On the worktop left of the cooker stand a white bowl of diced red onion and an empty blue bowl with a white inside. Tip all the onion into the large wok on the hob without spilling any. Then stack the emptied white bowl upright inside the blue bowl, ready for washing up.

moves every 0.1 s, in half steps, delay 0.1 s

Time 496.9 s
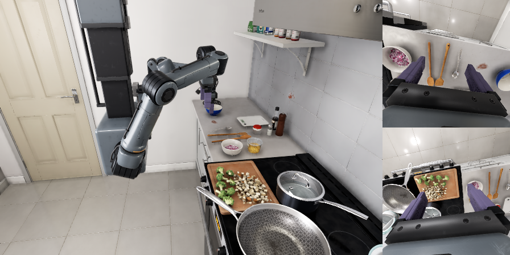C528 R515595491500600500488500599094e472557429 L530651600500600500488500599094e455575599

hold
B502495500
B506483501
B511470501
B514464501
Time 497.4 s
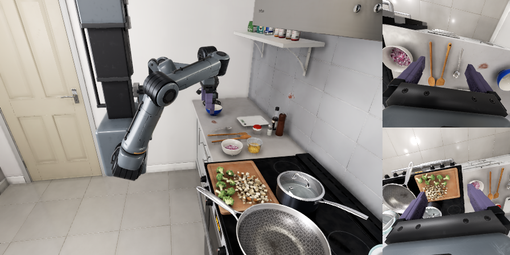C528 R517595487500600500488500599094e474557427 L532650596500600500488500599094e456575597

B513468501
B507481501
hold
hold
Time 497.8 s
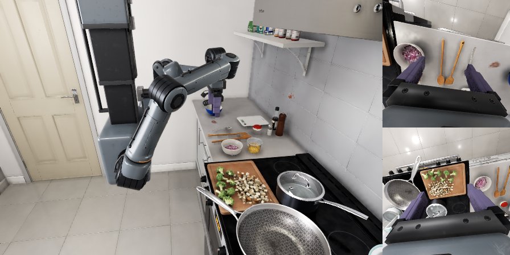C528 R523595476500600500488500599094e480557414 L538651584500600500488500599094e462575584

hold
hold
hold
hold
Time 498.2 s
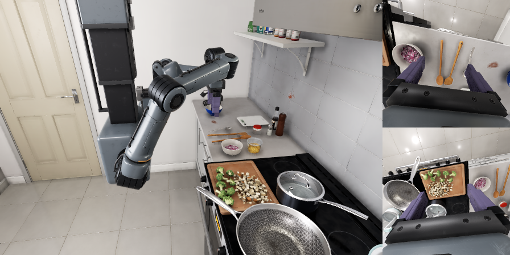C528 R523595476500600500488500599094e480557415 L537651585500600500488500599094e462575585

hold
hold
hold
L499500503
L499498506499500498500
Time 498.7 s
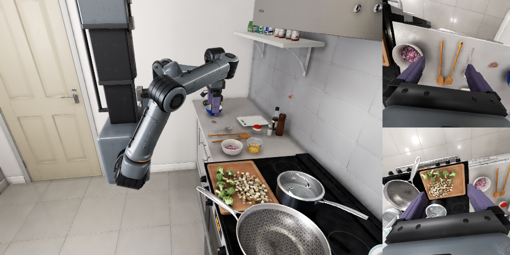C528 R523595476500600500488500599094e480557415 L537651585500600500488500599094e462575585

L495496511
L493494514499500496500
L492492520498498494500
L489490527497498495500e473498514
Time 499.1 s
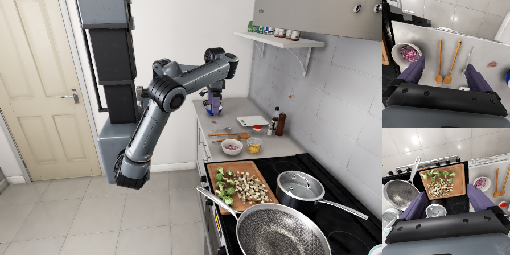C528 R523595476500600500488500599094e480557415 L536649588503600499487502599094e458576588

L487490531496498493500e469498514
L484490533496500491500e462502519
L480490535496500491500e458506524
L481490537495500489500e455508526
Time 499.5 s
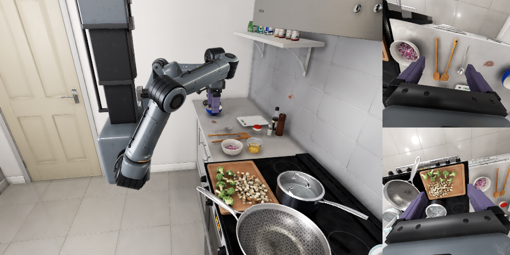C528 R523595476500600500488500599094e480557415 L532647596509599496487506599094e450576591

L480494538494500487500e451512528
L477498537491500487500e447516529
L476500536490500485500e445520530
L475502531490502485500e444526531
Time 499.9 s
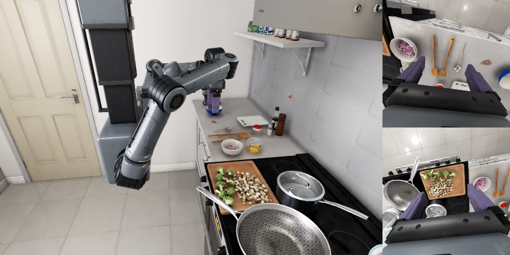C528 R523595476500600500488500599094e480557415 L528646604520597489488513598094e439579598

L478508527489504483500e445534533
L480512523488506482500e446540534
L484516516488506482500e448546533
L491520508487508480500e452552533
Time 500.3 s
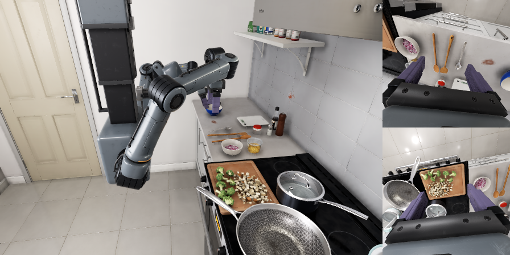C528 R523595476500600500488500599094e480557415 L523648609532593480494523597094e427588605

L496524498485510478500e456560532
L501526487484512477500e461564529
L509526477484516477500
L518524466483518475500
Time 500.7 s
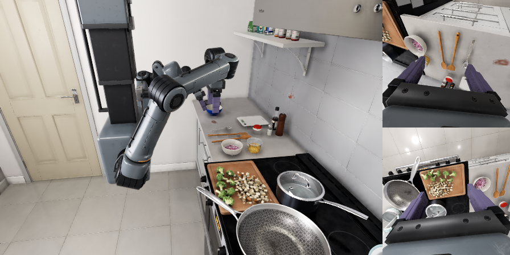C528 R523595476500600500488500599094e480557415 L524654606544583466509534594094e418602612

L525524454481518476500
L529524444480518477500
L535522435480516477500e508582519
L540522427478516481500e525582515
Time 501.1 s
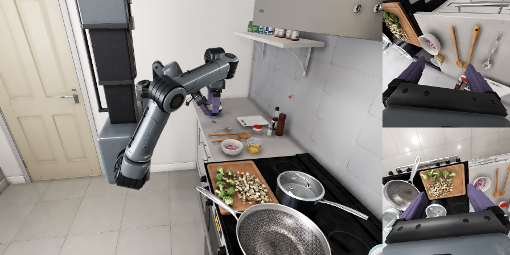C528 R523595476500600500488500599094e480557415 L529659597551570450526543587094e417615616

L544522419475516488500e544580511
L546522411474516494500e553578507
L547522403474516498500e566570501
L548520393475518502500e579558495
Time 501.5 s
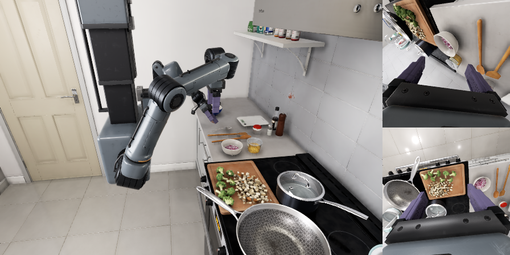C528 R523595476500600500488500599094e480557415 L539663578549554432539556573094e426633618

L547516384478520507500e588544486
L544510376484522508500e595534479
L538504370490524510500e603522474
L530502366495526511500e603506466
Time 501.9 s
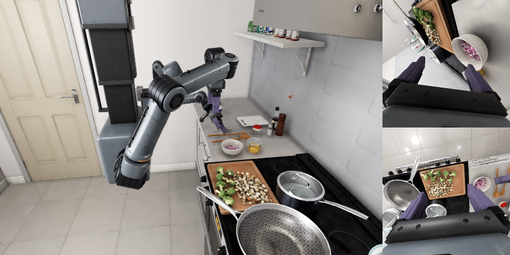C528 R523595476500600500488500599094e480557415 L550667548532546417547568556094e451645614

L522498364500526510500e601488463
L513494370506526508500e599480457
L505494376511526509500e594464450
L501496384517524508500e589450447
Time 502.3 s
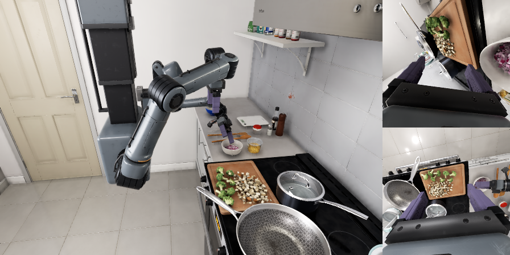C528 R523595476500600500488500599094e480557415 L553666519511550414552570548094e473640604

L496498394521524505500e579442439
L493502408525522505500e574436438
L492504421528518503500e562426434
L494506434532514500500e552424434
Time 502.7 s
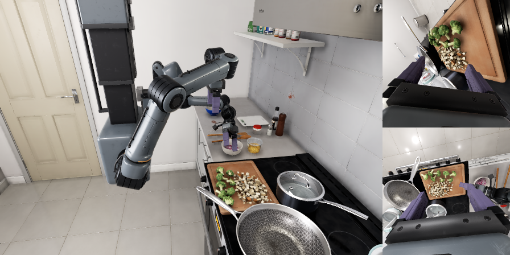C528 R523595476500600500488500599094e480557415 L552666498495565424558563551094e489626591

L494506448535512498500e542420430
L497508463537508497500e530420431
L500506478535506495500e520420433
L504506495537502494500e511424437
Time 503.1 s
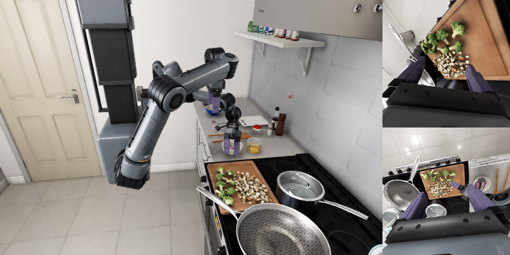C528 R523595476500600500488500599094e480557415 L551668490492581442563549561094e496613579

L508504512537498494500e503426440
L508500526537496494500e495430446
L510496539536494492500e487436453
L510494551534490494500e483442461
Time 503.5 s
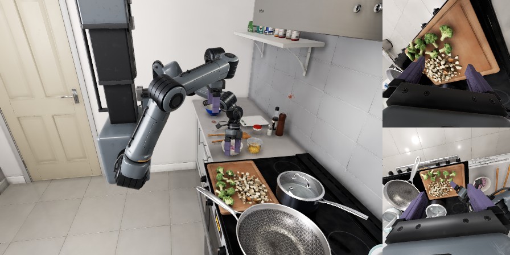C528 R523595476500600500488500599094e480557415 L553668494498595470563525574094e496593564

L510490561533486495500e480448467
L508486569530484494500e479452473
L507484570528484495500e478458479
L504482570527484496500e478464481
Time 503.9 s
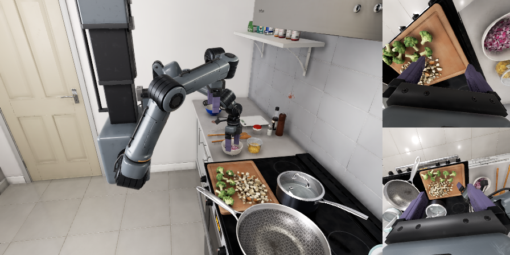C528 R523595476500600500488500599094e480557415 L555665509503600492554504584094e491583558

L501482565522484497500e478468486
L498480562519484496500e479472490
L497480556518486498500e482476491
L497484546513488498500e486482493
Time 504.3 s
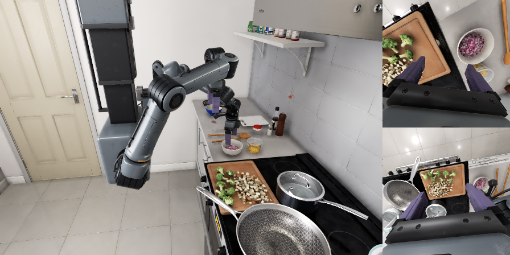C528 R523595476500600500488500599094e480557415 L555661523506599508544490589094e487577556

L498488536509490499500e488486496
L498490526507494500500
L498494516504496499500
hold
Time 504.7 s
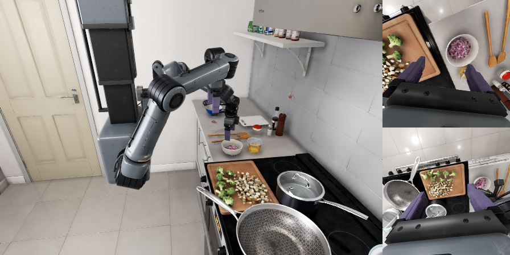C528 R523595476500600500488500599094e480557415 L554659528506599514539485591094e485575555

L499498503502500499500
hold
hold
L500504500500500500460
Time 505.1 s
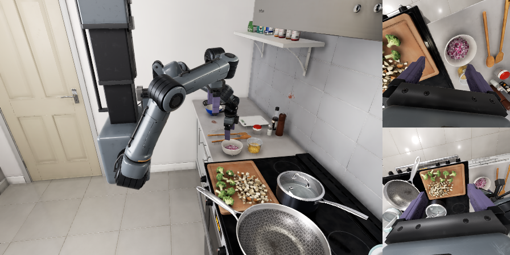C528 R523595476500600500488500599094e480557415 L554658529506599515539484591094e485574555

L501518502500500500460
L502536503500500500460
L503552505
L505562504500500500460
